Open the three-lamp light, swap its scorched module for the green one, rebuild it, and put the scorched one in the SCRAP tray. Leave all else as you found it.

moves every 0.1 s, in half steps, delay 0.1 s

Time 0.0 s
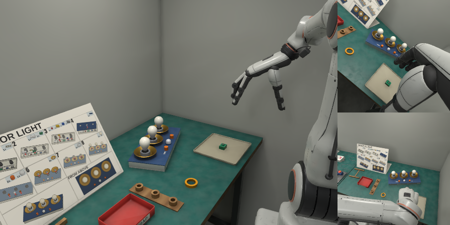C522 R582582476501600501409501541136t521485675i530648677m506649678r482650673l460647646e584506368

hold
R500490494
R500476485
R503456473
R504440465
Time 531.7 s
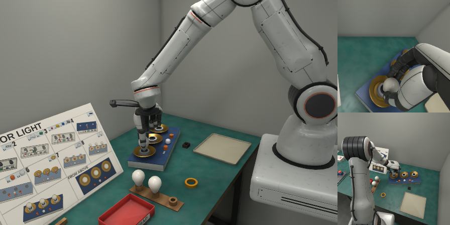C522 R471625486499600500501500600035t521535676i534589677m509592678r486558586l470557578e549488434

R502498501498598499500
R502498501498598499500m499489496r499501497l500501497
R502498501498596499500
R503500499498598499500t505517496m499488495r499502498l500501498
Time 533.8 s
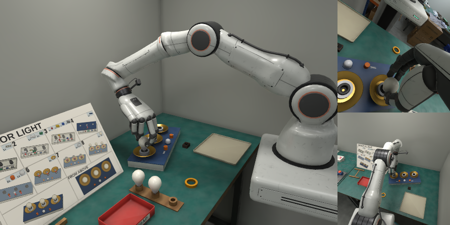C522 R473625486500600500576500435038t519534676i535592678m509596678r486561579l469560572e529522459

Ri499516500m500511499l500498504
Rt502496501i499511500m500507500r500496506l501497508
R502496501t501500501i499502501r500499508l501499505
R502476501r500499506
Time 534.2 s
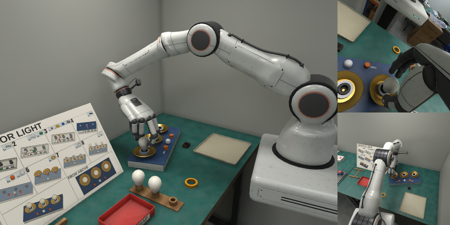C522 R473625486500600500576500435059t521527676i534607678m509606678r486557586l469556579e529522459

R503452497i500499500r500501505l501500502
R509446473500488500500r500500503l500500502
R516458446500472500500r500500503l500500502
R522480420501458498500l500500503
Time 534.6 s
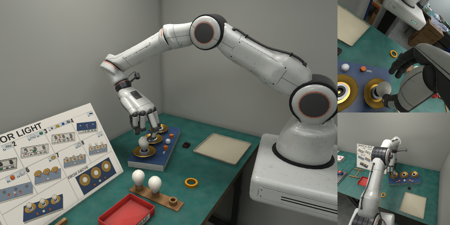C522 R473616482499600500580500440057t521527677i534605678m509606678r486557592l469556582e531516457

R526500405501448498500
R527510399501442498500
R529512399501438498500l501499501
R528512401501438498500
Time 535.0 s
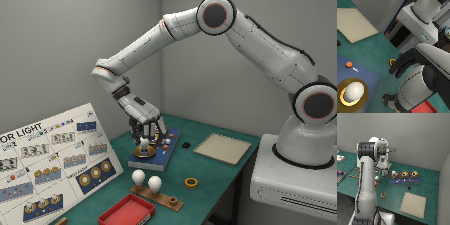C522 R478616462499600501597501476057t521527677i534605678m509606678r486557594l469556584e534504442

R528512401499438497500
R527512403499442497500
R526512411498448499500
R524508421498460499500
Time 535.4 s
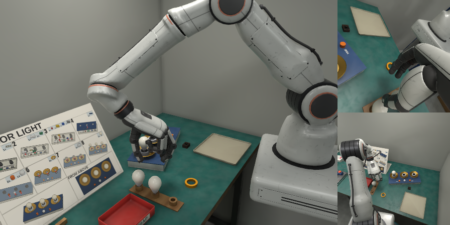C522 R484619441500600501598500521057t521527677i534605678m509606678r486557594l470555585e538497426

R520506435500470500500
R514504452498478499500
R512502466498486499500
R507500483
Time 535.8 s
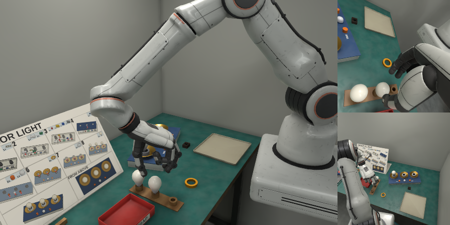C522 R487621427500600500591500542057t521527677i534605678m509606678r486557594l470555585e541493416

R505500493
hold
hold
R498510510
R493524517
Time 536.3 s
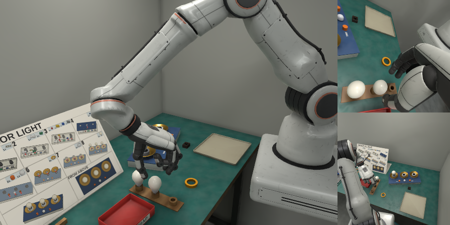C522 R488621426500600500590500543057t521527677i534605678m509606678r486557594l470555585e542493415

R494532515
R496532509500500500500
R500528506
R503526503
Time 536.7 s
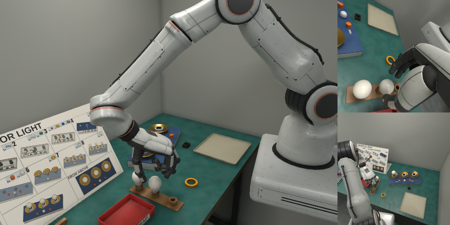C522 R486627428500600500590500543057t521527677i534605678m509606678r486557594l470555585e538497416

R504520502
R504514502
R502506501
hold
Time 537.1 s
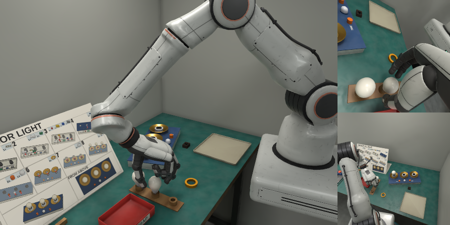C522 R486633428500600500590500543057t521527677i534605678m509606678r486557594l470555585e535499416

R502498501
Rt500505500i500495500m500495500
hold
Rt500505500i500495500m500495500
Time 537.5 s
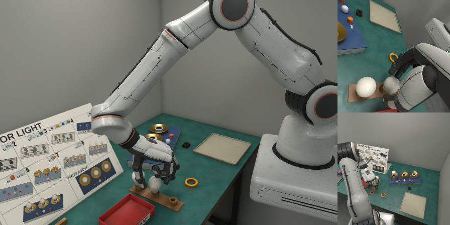C522 R486633428500600500590500543052t521530677i534603678m509603678r486557594l470555585e535499416

Rt500505500i500495500m500495500
Rm500495500
Rt500504500i500495500m500495500
Rt500505500i500495500m500495500
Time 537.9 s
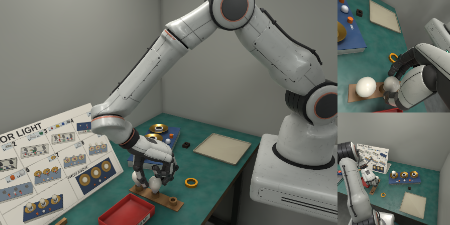C522 R486633428500600500590500543040t521535677i534597678m509597678r486557594l470555585e535499416

Rt500500499i500495500m501500500
Ri500499500
Rt501509498i499498499m500496498r500500499l500500499
Rt501517497i499495498m499492497r500500496l501500496
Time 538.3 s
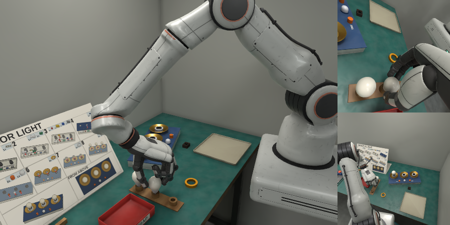C522 R486633428500600500590500543039t521535676i534593678m510596678r486557594l470555585e535499416

hold
Rt501513497r500500496l501501496
Rt501513497i499494499m500492498r500500496l501501496
Rt501514497r500500496
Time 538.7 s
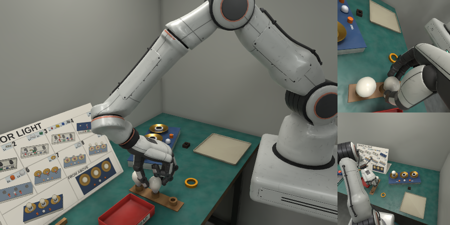C522 R486633428500600500590500543036t521538676i534593678m509596678r486557589l470556580e535499416

Rr500501496l500501497
Rr500501496l500501497
R504494502t501515496i499493498r499501496l500501497
R504486502m500491497r499501496l500501497
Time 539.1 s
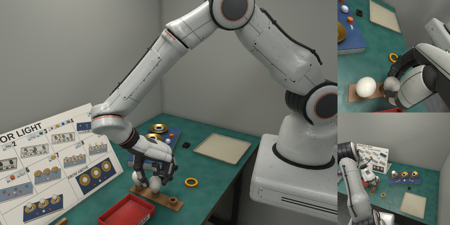C522 R486633428500600500590500543035t521538676i533593678m509595678r486558584l470557576e535499416

R502476501t501516496
R502468501r500502498l500501498
R507462516500492500500t501517496m499491497
R515454543500478500500r500502499l500501499
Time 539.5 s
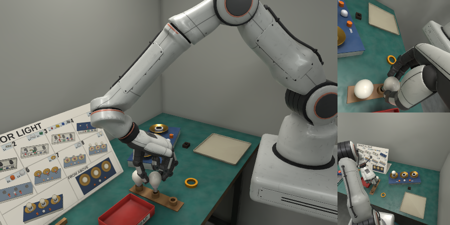C522 R486627429500600500590500544035t521538676i533593678m509595678r486559580l469559573e537497416

R522458572500462500500t501518496i499492498r499502499
R527472591500452500500t501519496m500490497
R529484603503446499500
R528486609503440499500
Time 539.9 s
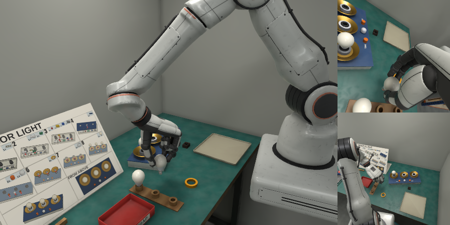C522 R490620445500600499572501569035t521538677i534593678m509595678r485561580l469559572e547488420

R523486607502436501500
R514486608504434502500
R504486606504434500500
R495486606504434500500
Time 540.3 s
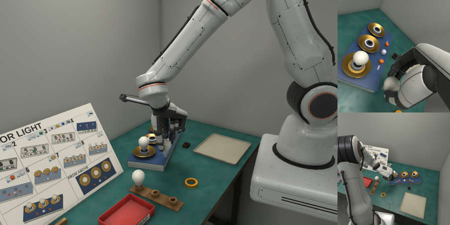C522 R494617469500600498531501595035t521538677i534593678m509595678r485561580l469559572e560480426

R484486606504434502500
R475488602504436502500
R469486600504440502500
R464486598503446503500
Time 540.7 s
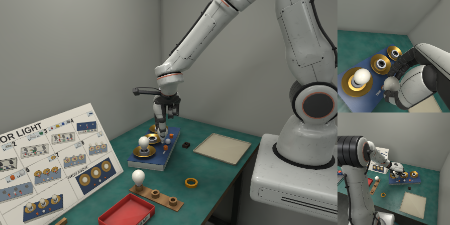C522 R490615491501600499482502598035t521538677i534593678m509595678r485561580l469559572e568477433

R463486589503454503500
R469490574503464503500
R476490557503474503500
R484490543503484503500
